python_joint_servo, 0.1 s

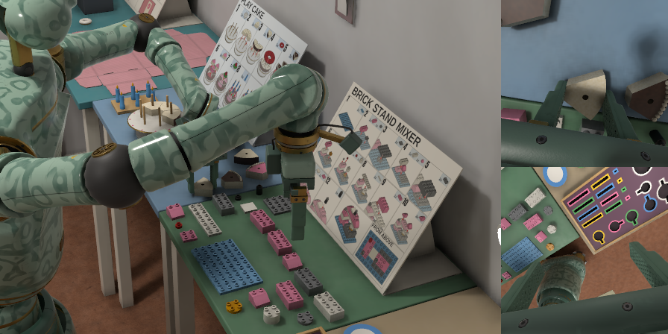R joints 135 41 -102 61 -126 137 149, 604 -356 339, 0 0 -100, 0 -100 0, 110. L joints 102 53 -107 118 106 -89 20, 459 233 21, 0 0 -100, 95 30 0, 45. Torso joints 195. Base. Camera 461 -1454 1081, 6 86 -51, 100 -6 1
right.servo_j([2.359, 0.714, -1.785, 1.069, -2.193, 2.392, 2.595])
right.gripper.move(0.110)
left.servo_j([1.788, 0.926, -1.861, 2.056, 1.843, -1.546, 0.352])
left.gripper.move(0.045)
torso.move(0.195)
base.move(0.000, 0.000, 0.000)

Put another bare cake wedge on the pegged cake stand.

left.servo_j([1.831, 0.936, -1.853, 2.077, 1.895, -1.581, 0.366])
left.gripper.move(0.040)
